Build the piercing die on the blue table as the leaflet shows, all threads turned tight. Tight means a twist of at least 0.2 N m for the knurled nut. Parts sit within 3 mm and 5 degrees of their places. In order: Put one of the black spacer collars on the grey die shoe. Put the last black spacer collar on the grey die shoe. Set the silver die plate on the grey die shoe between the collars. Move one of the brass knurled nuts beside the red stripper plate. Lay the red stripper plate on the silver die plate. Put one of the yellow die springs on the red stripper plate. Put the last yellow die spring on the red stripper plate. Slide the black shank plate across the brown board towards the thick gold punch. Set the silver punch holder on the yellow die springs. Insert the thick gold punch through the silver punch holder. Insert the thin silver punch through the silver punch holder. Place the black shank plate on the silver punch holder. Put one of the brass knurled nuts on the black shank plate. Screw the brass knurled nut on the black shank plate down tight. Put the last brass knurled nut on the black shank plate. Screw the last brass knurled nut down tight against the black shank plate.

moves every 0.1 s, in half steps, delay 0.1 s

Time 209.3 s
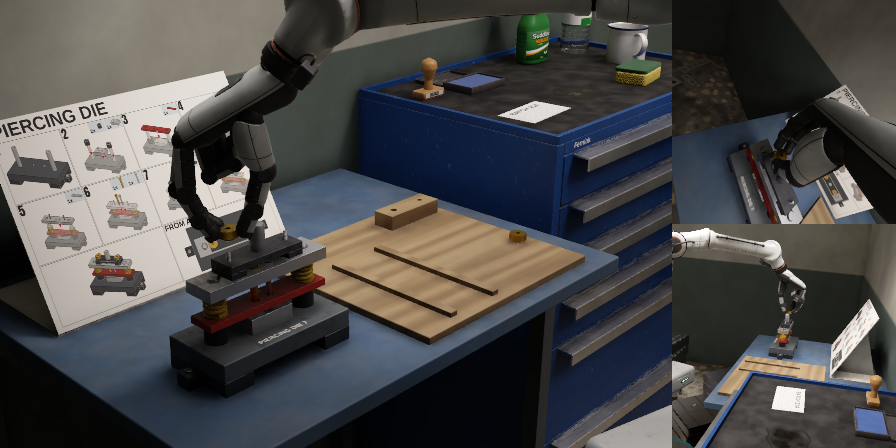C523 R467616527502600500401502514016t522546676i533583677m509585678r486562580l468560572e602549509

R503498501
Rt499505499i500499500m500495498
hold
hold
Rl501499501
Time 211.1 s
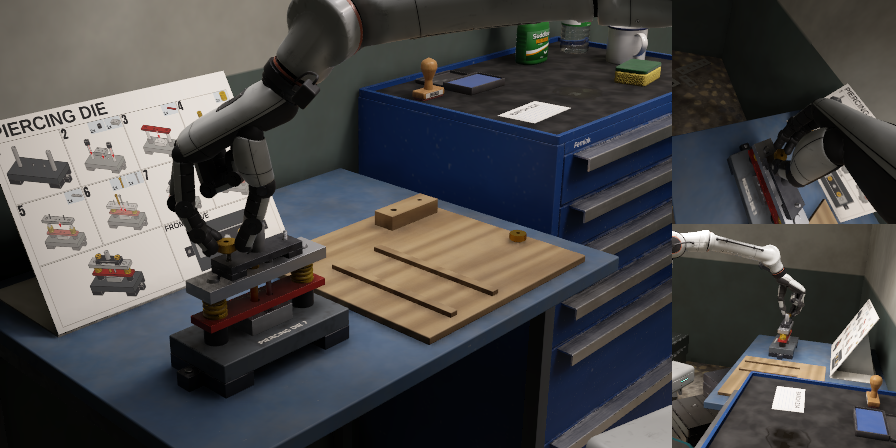C523 R467619527500600500401500514017t521545676i533583678m509584677r486562580l469559573e602548509

Rl501500500
R502492499
hold
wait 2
R503498501t500506499
hold
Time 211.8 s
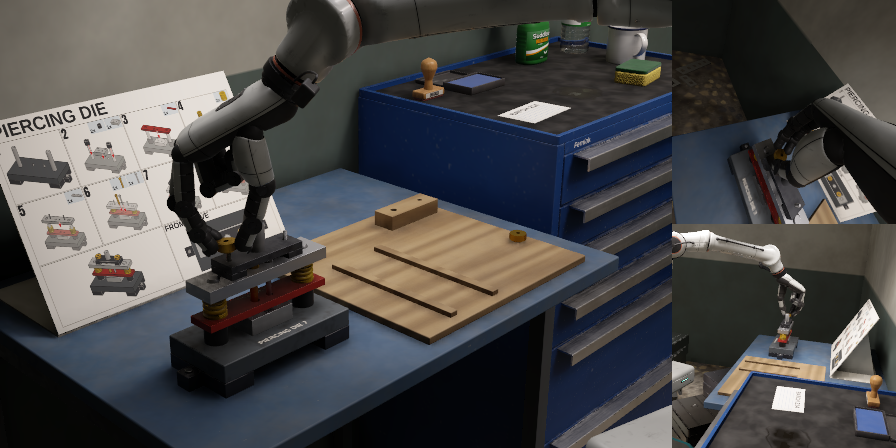C523 R467619527501600500401501514017t521545676i533583678m509584677r486562580l469559573e602548509

R503500501
R502500499
hold
R504498498
R506500499
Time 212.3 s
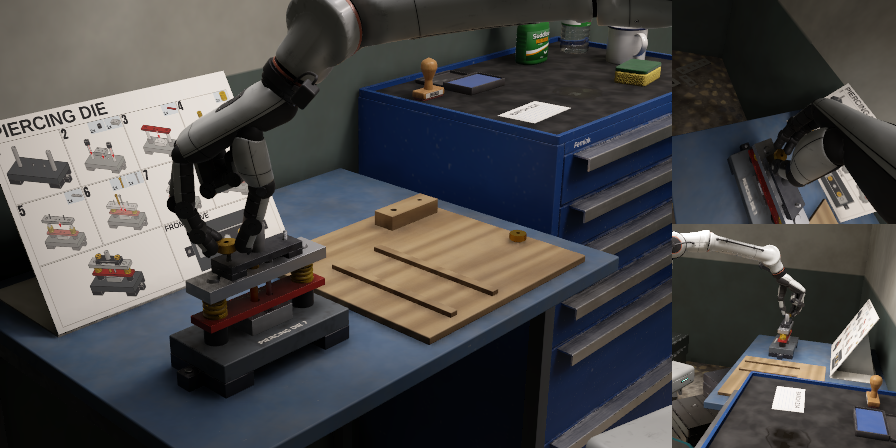C523 R467619527501600500401501514017t521545677i533583678m509584677r486562580l469559573e602549509

hold
R504500503
hold
R499498503
R498498501
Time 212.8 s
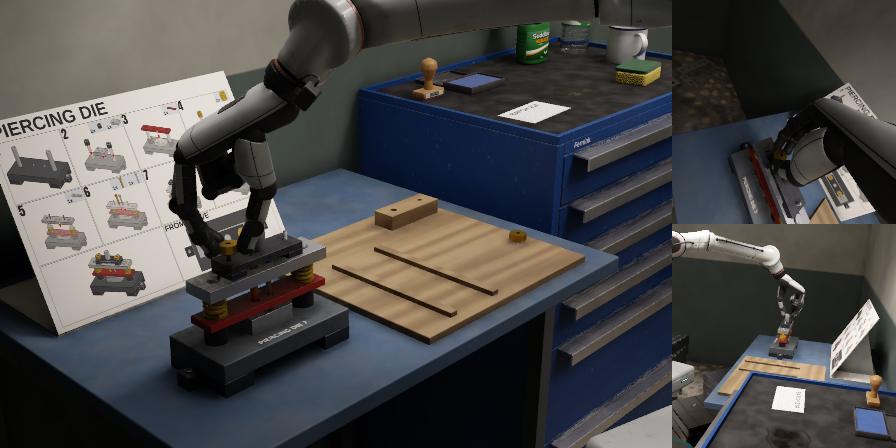C523 R467620527501600500401501514017t521545677i533583678m509584677r486562580l469559573e602548509

R499500498
R503500496t499508498
hold
hold
R503498501
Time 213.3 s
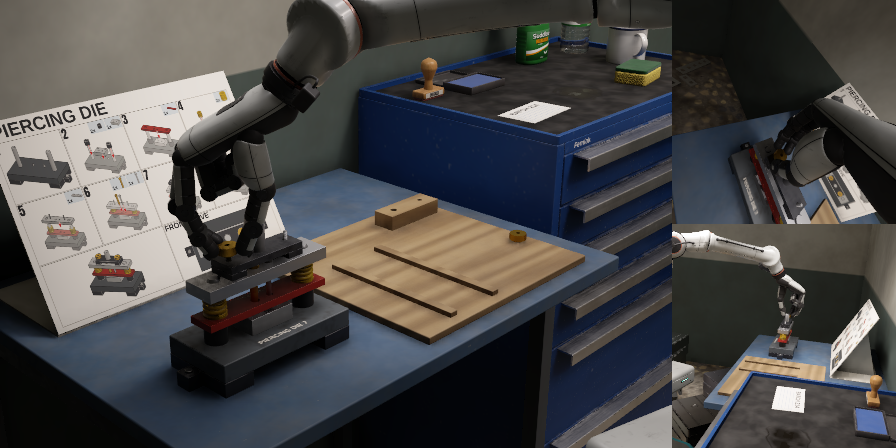C523 R467620527501600500401501514017t521545677i533583678m509584677r486562580l469559573e602548509

hold
R503498501
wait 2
R503500501500512500500
R503502501500526500500
R502502499500532500500
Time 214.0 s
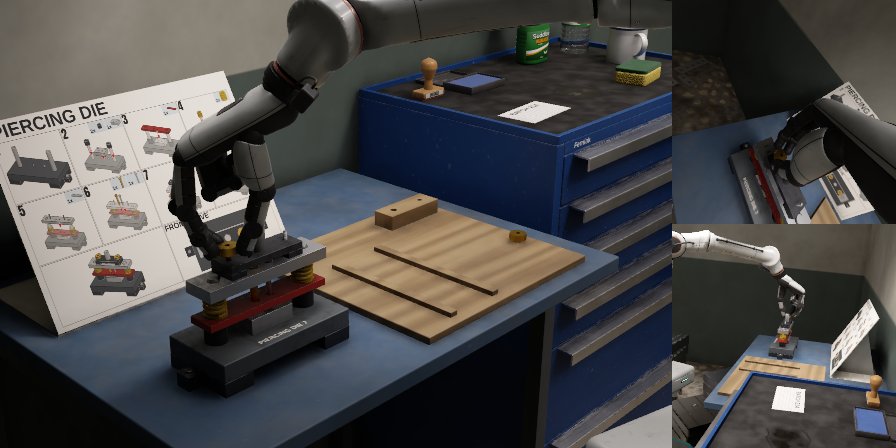C523 R467620527501600500401501515017t521545677i533583678m509584677r486562580l469559573e602548509

R503500501500532500500t500509498
R503500501502532499500t500510497m500495498
R503500501502532499500
R503498501502530499500t501510497i500498499
R503498501502530499500
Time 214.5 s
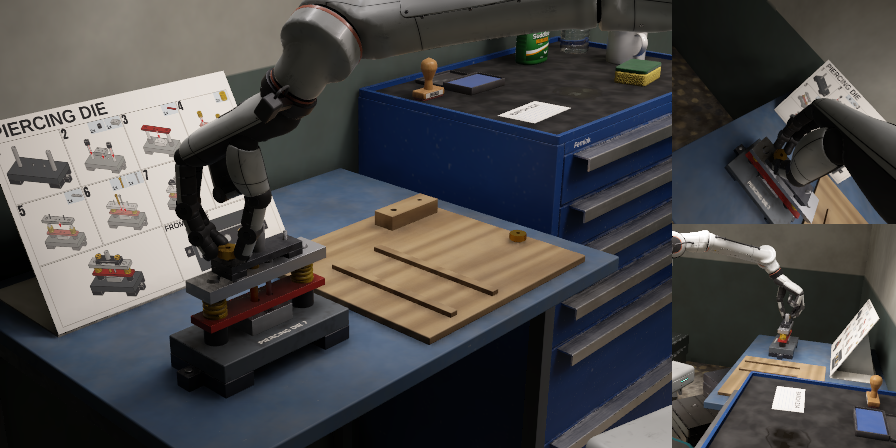C523 R467621527501600499411501546017t521546677i533583678m509584677r486562580l469559573e602548507

R502498499502518499500
hold
R503498501t500508498i499499500l500500499
Rt500507498m500496498
R503498501500500500500t500505499m500497499l500501500
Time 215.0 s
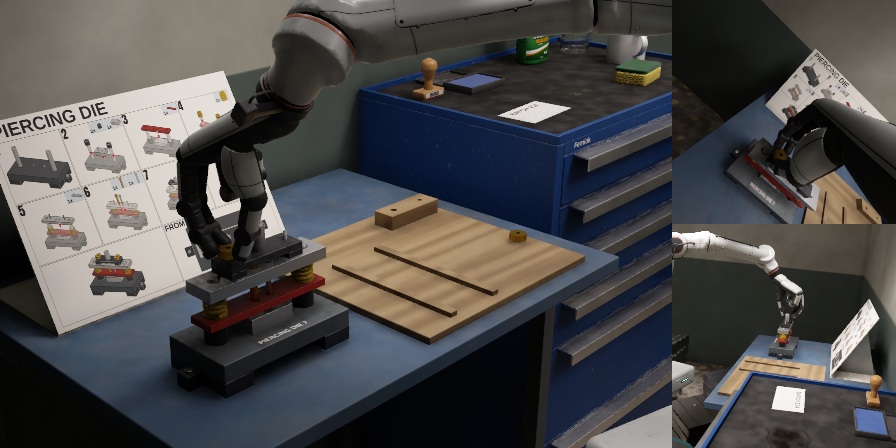C523 R467621527501600500419501558017t522546676i534584677m509584677r486562580l469559572e600549506

Rt500502500i500499500m500499500l500500501
Rt500499500i501500500m500501500
Ri501501500m500501500
Rt500498500i500502500m500502500l501500500
Rt500498500i500503500m500503500
Rt500495500i500507500m500507500r500499502l501499502
Rt500495500i500508500m500508500r499500505l500500504
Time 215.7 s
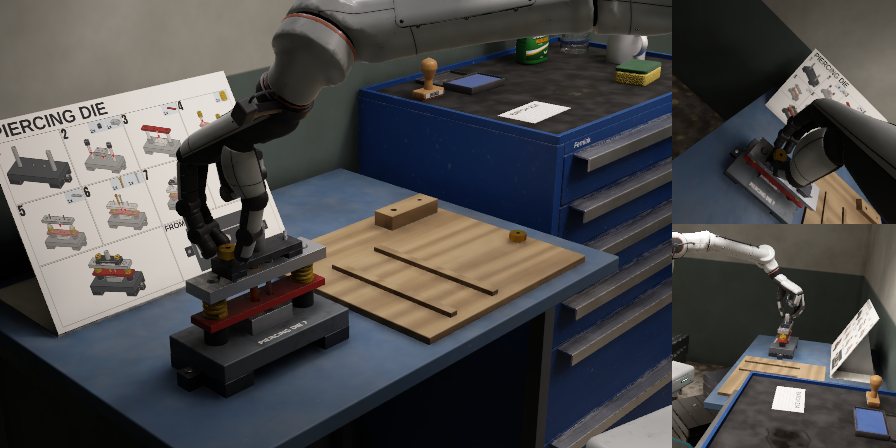C523 R467621527501600500419501558023t522542677i534587678m509588677r486562580l469559573e600549506

Ri500507500r500499506l500499505
Rr500495506l502496506
Rr500496506l502497505
Rr500498506l501499505
R503498501l500501504
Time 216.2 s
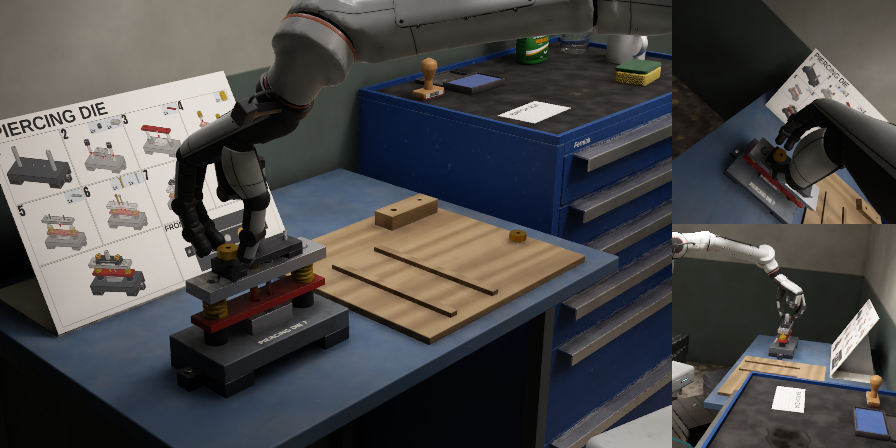C523 R467621527501600500419501558035t521538677i534595678m509595677r486557589l470555581e600549506

R507500510r500500503l500500503
R509500522r500500502
R495500534
R480498535
R481500499
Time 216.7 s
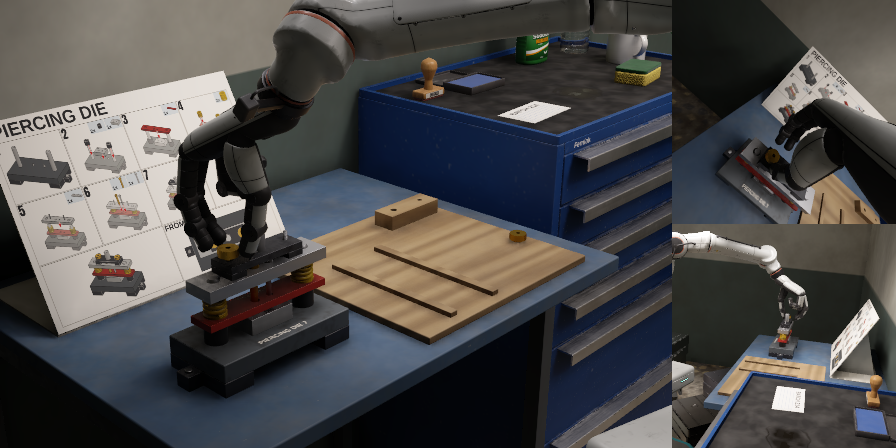C523 R467621533501600500419501558037t521537677i534595678m509595677r486557594l469555584e600549507

R487498462
R473496453t504505499
R464496460t507507499
R504498455t505509498
R554498447t502504499
